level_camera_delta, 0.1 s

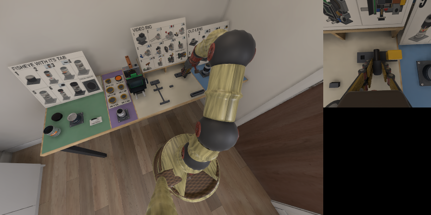R 203 670 715, -12 94 32, 93 -1 38, 26. Base. Camera 714, 0 87 49, 100 0 0

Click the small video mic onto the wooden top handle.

R500491500500500500475 B500500500
